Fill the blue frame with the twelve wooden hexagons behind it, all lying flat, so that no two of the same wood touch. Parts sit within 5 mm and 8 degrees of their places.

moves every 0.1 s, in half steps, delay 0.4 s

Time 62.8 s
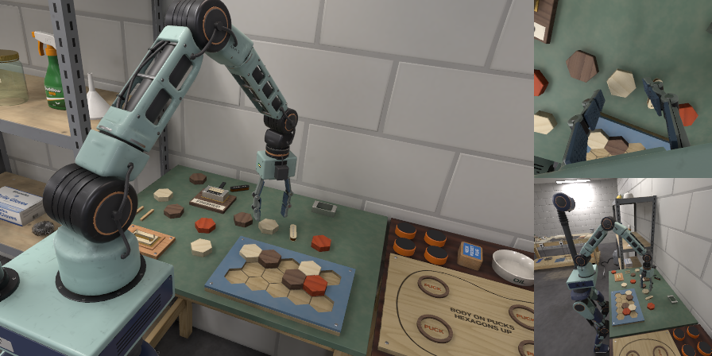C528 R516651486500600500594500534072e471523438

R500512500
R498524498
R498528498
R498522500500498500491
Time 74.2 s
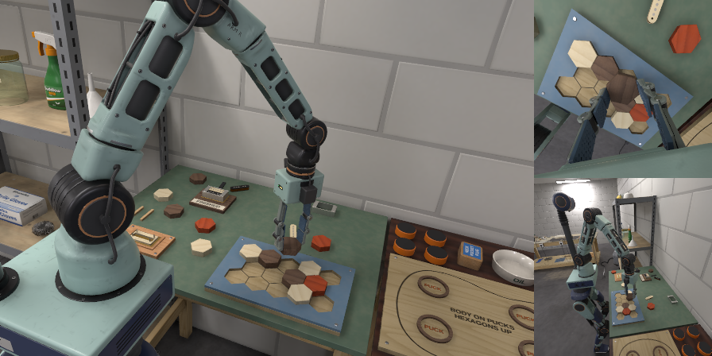C528 R527641439500600500587500549051e471509413

R540524431498488500500
R531526451500488498500
R517522472500490498500
R506518488
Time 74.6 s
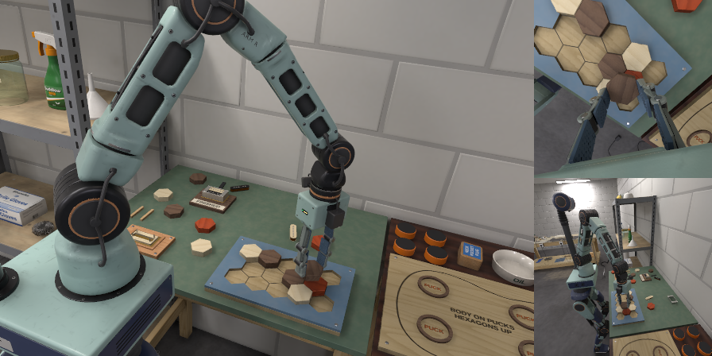C528 R539644420500600501583500556051e478510405

R502510498
hold
hold
R500500500
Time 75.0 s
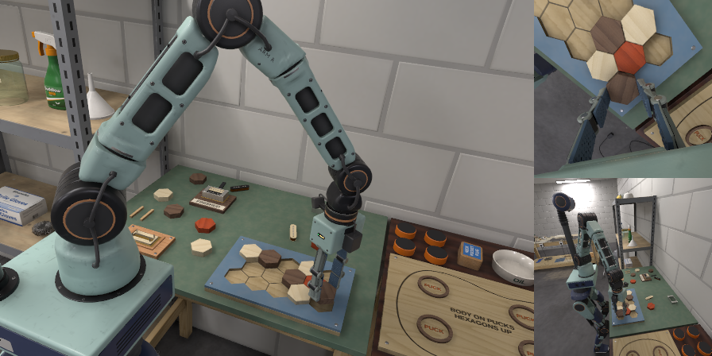C528 R544648411500600501578500563051e486514401

R500502500
R498506500
R498510500
R500510500
R500510500
R500510500
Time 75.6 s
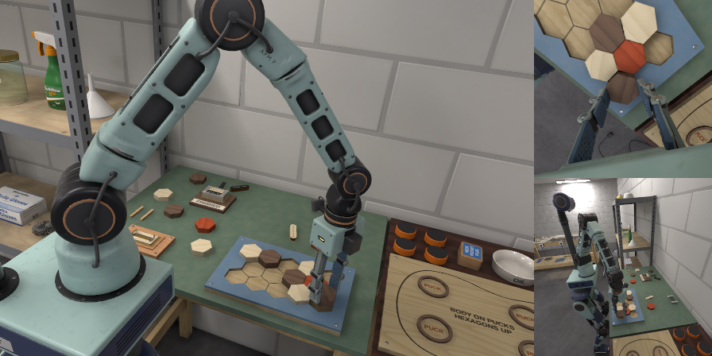C528 R544650411500600500578500563051e487514401

R500512500
R500512500
R500512500
R500510500
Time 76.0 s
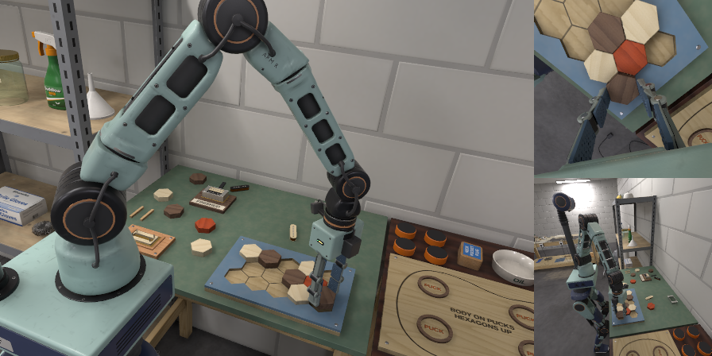C528 R544652411500600500578500563051e488515401

hold
hold
R500500500500500500510
R500500500500500500507
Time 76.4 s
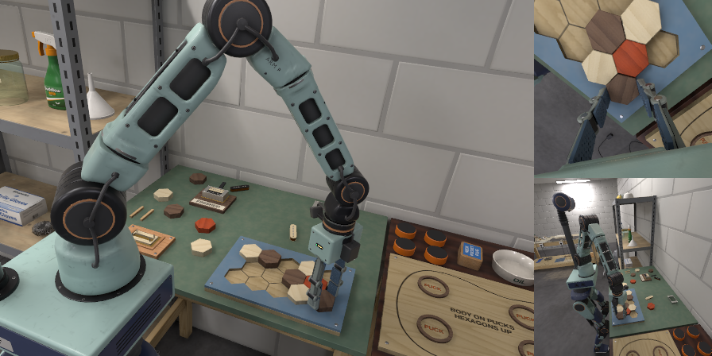C528 R544654411500600500578500563051e489517402

hold
hold
R500500500500500500514
R500486506
